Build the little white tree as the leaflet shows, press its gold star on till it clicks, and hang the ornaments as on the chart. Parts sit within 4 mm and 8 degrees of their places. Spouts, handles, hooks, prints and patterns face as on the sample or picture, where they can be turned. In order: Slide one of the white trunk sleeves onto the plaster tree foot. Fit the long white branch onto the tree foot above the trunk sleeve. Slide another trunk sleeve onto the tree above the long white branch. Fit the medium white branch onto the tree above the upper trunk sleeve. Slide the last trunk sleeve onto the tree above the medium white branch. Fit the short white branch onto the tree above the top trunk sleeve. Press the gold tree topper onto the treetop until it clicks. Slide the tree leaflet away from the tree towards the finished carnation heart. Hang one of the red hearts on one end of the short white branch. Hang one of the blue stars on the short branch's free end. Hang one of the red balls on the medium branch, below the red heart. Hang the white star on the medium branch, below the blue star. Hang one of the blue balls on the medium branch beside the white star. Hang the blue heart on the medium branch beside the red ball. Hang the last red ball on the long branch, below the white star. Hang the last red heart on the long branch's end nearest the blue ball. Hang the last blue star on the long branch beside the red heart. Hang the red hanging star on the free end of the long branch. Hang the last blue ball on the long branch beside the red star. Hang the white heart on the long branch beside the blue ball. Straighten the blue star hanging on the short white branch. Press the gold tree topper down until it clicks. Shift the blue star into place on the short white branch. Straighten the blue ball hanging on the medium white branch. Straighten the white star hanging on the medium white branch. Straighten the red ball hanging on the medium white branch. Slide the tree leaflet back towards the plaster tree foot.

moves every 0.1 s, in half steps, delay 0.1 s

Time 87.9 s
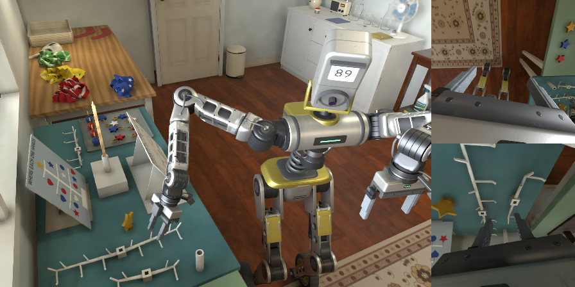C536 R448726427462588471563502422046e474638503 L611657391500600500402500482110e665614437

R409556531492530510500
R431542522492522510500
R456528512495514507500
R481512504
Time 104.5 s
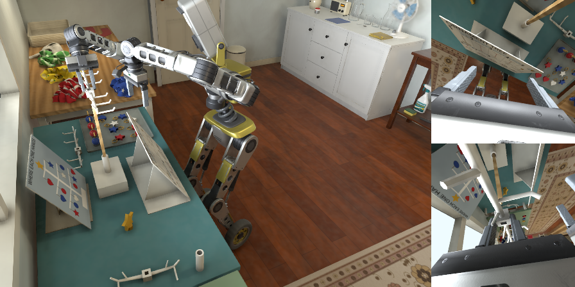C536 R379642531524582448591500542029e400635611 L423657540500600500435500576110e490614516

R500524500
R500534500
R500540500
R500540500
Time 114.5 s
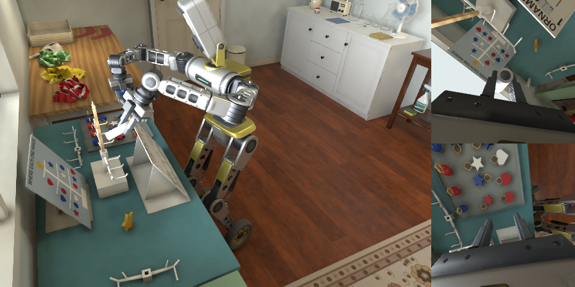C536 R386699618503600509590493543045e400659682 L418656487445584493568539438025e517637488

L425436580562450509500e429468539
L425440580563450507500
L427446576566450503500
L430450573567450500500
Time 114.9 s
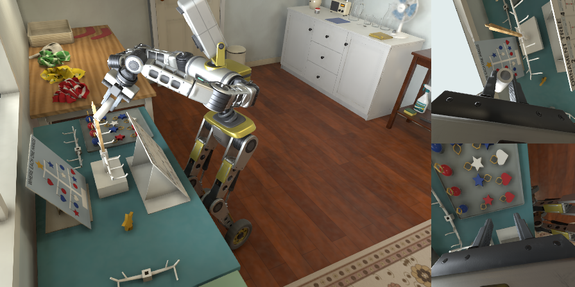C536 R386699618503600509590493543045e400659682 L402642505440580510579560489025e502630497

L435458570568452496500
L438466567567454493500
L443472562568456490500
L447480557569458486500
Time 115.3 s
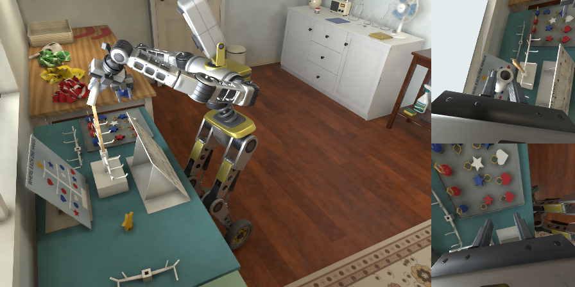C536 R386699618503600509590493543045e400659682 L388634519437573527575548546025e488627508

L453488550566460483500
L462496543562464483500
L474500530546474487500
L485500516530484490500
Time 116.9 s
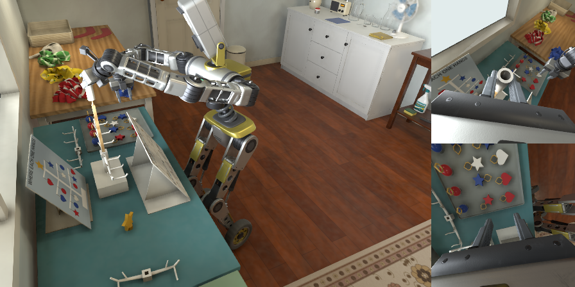C536 R386699618503600509590493543045e400659682 L378637531435562545557500582025e479631516

L500554500
L500566500
L501584498
L500596500
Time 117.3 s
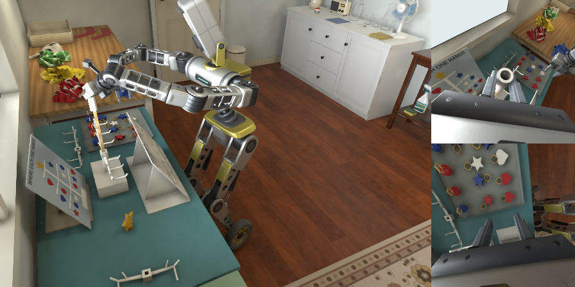C536 R386699618503600509590493543045e400659682 L378650531435562545557500582025e481638510

L500604500
L500608500
L500610500
L500608500
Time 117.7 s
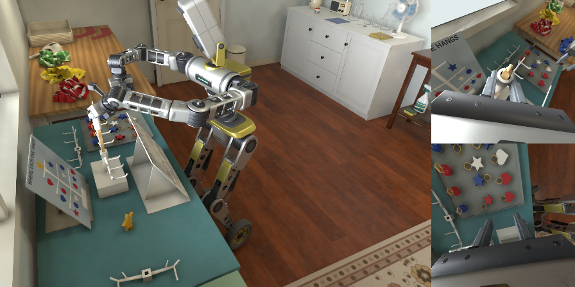C536 R386699618503600509590493543045e400659682 L378673531435562545557500582025e484650504

L500602500
L500594500
L500576500
L500554500
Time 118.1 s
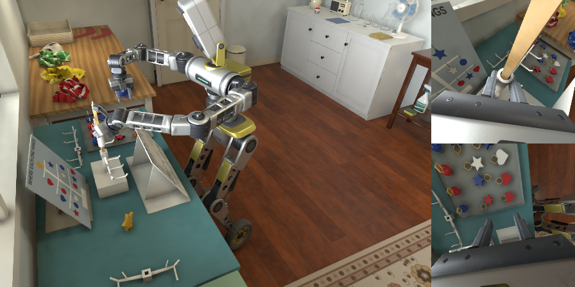C536 R386699618503600509590493543045e400659682 L378694531436562545557500582025e485662503

L500530500
L500514500
hold
hold
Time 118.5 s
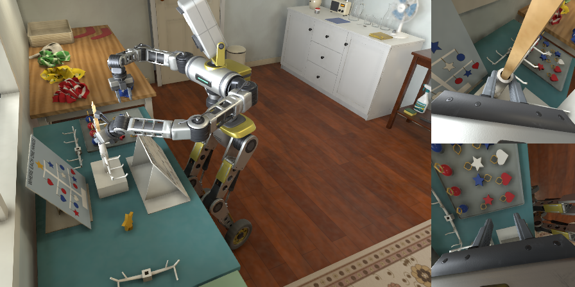C536 R386699618503600509590493543045e400659682 L378700531435562545557500582025e485666503

L500500500500500500518
hold
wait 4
L502498499
L510492495
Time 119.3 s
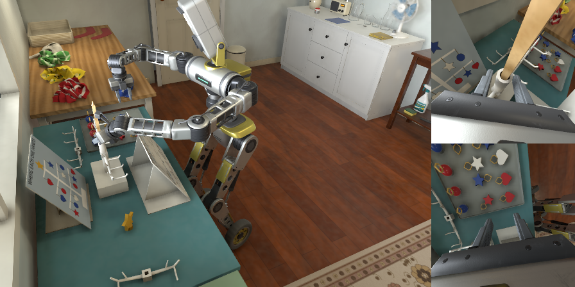C536 R386699618503600509590493543045e400659682 L378700531435562545557500582043e486666503

L519482487
L531468480498502499500
L544454478496504499500
L558436482492510498500
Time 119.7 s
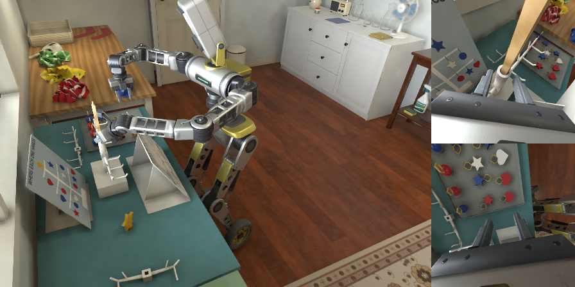C536 R386699618503600509590493543045e400659682 L382696529436562545557500582043e489664500

L567424491489516496500
L570416509485520495500
L570412524483522495500
L566410537483524495500
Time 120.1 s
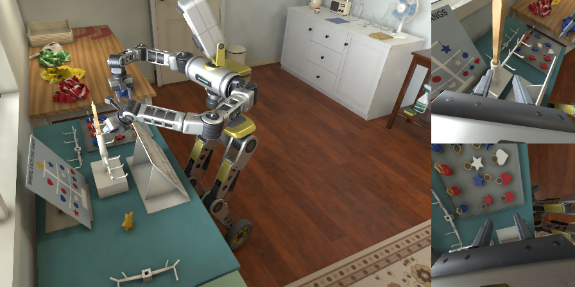C536 R386699618503600509590493543045e400659682 L395681527441567546565505576043e498655493

L561410546485524495500
L559412554485524495500
L556414555485524495500
L555416552487524496500
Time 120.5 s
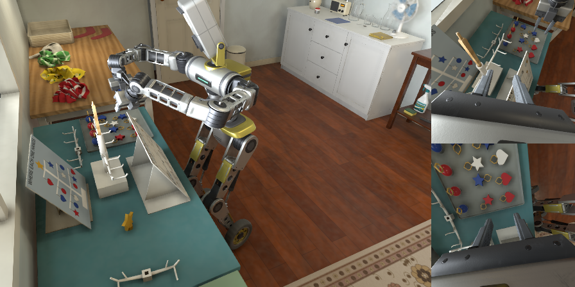C536 R386699618503600509590493543045e400659682 L409662536452574546577512562043e502642493

L551422545489524496500
L540444533492518498500
L526464518496510499500
L512484508498506499500
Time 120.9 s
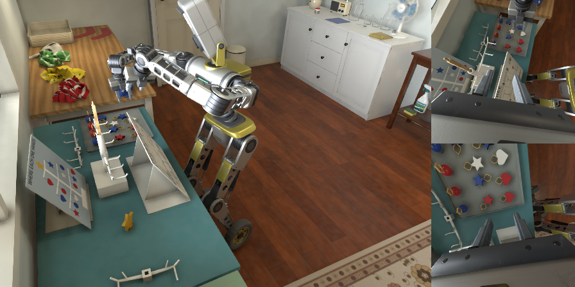C536 R386699618503600509590493543045e400659682 L420646546461579546586515548043e502632496

hold
hold
hold
R500504500 L498504499
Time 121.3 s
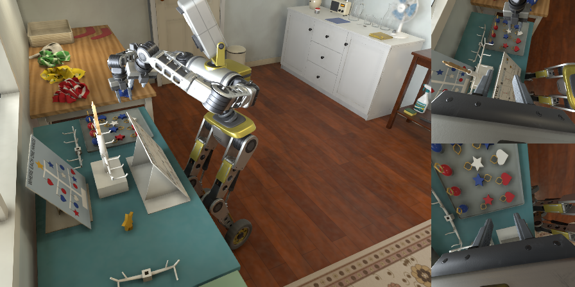C536 R386699618503600509590493543045e400659682 L421644547462580546588515546043e502631496

R500516500e500514500 L500516500e498518499
R500534500e500530500 L500534500e500534500
R500546500e500544500 L500548500e500546500
R500554500e500548500 L500554500e501550498
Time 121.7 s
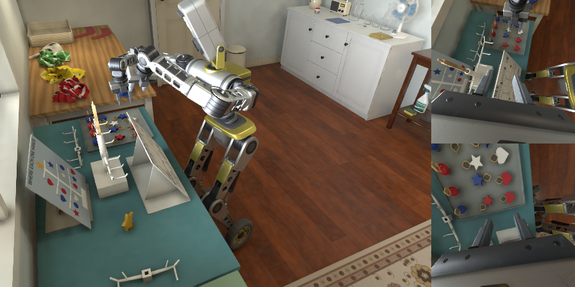C536 R386704618503600509590493543045e400662682 L421649547462580547588515546043e502635496

R500550500e500546500 L500550500e501546498
R500544500e500542500 L500542500e500542500
R500540500e500542500 L500540500e499540502
R500538500e498544499 L500538500e499542502
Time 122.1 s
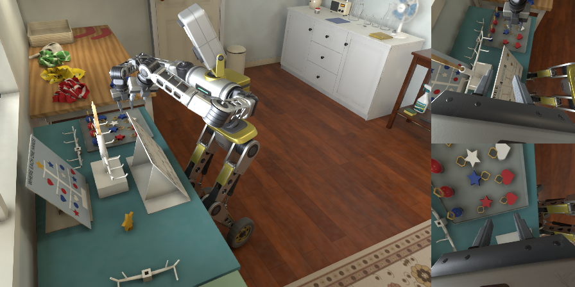C536 R386715618503600509590493543045e400672682 L421659547462580547588515546043e502645496

R500528500e499540498 L500528500e497536503
R500514500 L500512500
hold
R500500500
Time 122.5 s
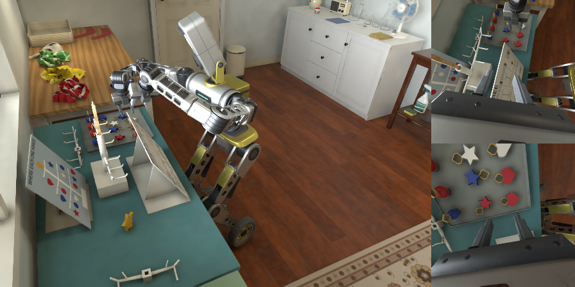C536 R386719618503600509590493543045e400679682 L421664547462580547588515546043e502652496

hold
hold
hold
B499500496
B499500488
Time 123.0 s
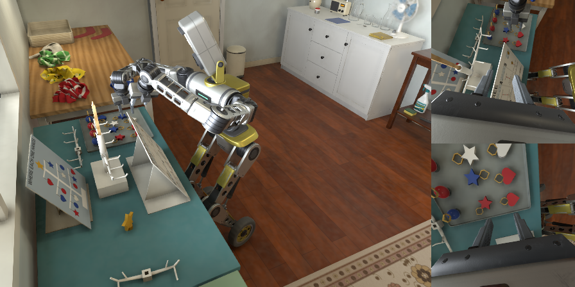C536 R386719618503600509590493543045e400679682 L421664547462580547588515546043e502652496

B499500478
R499500502 B499500469
B499500460
R501500502 L500500502 B499500452
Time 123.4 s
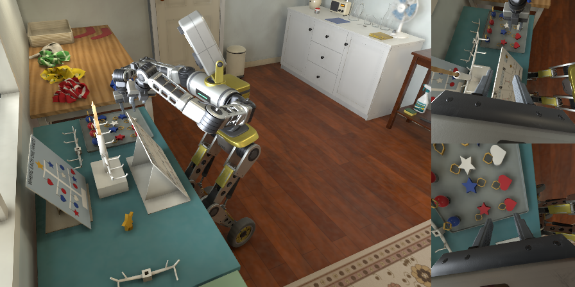C536 R388719626504600509593493537045e405679688 L418664552465580549590515541043e496652497

B498500445
B498500439
L500500502 B498500433
B498500428
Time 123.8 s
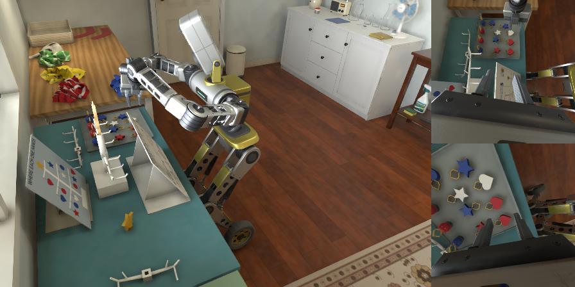C536 R393719645505600508597493522045e420679705 L411664568473580554595515526043e478652501

B498500424
R500500502 B497500421
B497501418
B497501417
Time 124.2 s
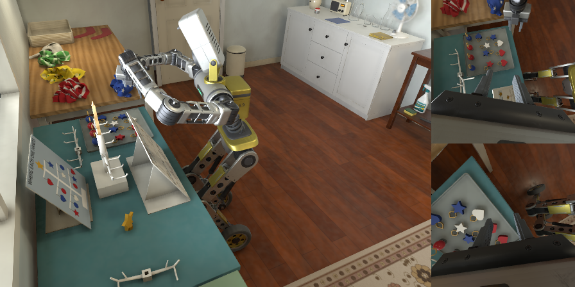C536 R404719671507600507600493500045e445679723 L405664592486580558599515504043e456652511

B498500417
B498500418
B498500420
B497500423
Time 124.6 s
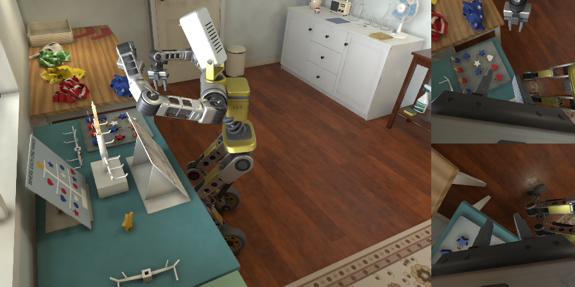C536 R424719696508600505597493475045e476679736 L405664619501580560597515479043e434652528

B497500427
B498500431
B498500437
B498500444
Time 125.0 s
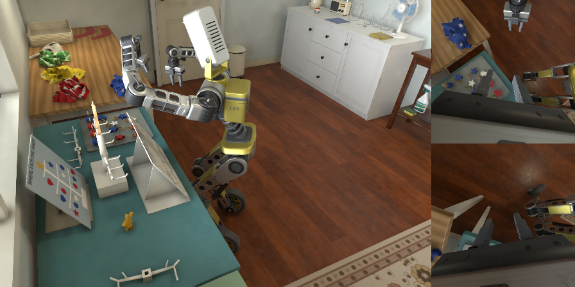C536 R446719713509600503589493454045e506679741 L411664642514580558590515459043e420652547

B498500451
R499500498 B499500459
L499500499 B499500467
B500500476
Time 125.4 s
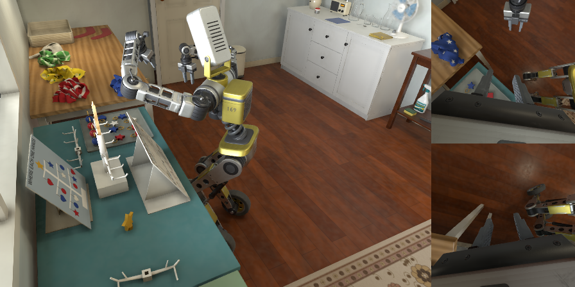C536 R463719722509600502581493442045e526679740 L417664657522580556582515445043e412652562

B500500485
R497500500 L499500499 B500500493
B504500491
B512500479
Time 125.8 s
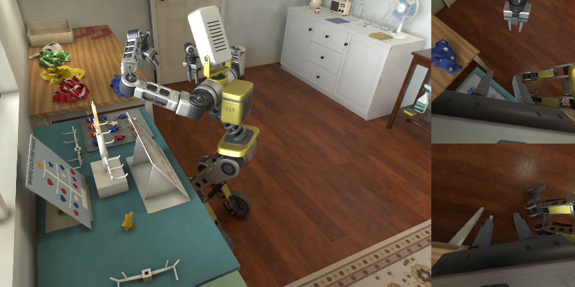C536 R469719724510600501578493438045e533679739 L420664662525580555580515441043e410652567

B522500462
R501502501 B530499448
L500502503 B536498438
B540497431
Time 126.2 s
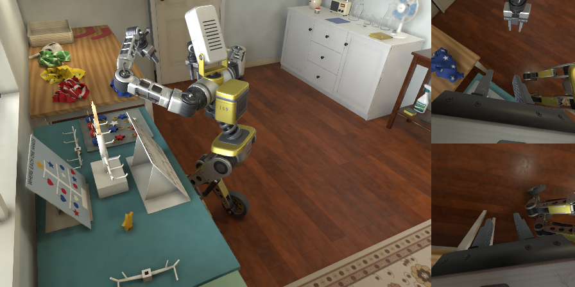C536 R473719731510600501571493430045e538679740 L418664674530580552573515434043e399652581

B541497428
B540497430
B536498435
B532499444
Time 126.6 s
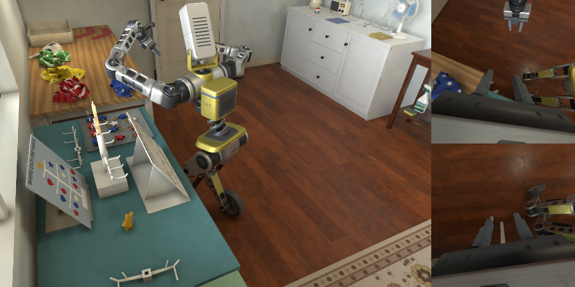C536 R485719746510600498555493417045e550679741 L419664702541580544558515420043e380652614

B525499455
B517499470
L501498498 B507499486
R498498499 L499498496
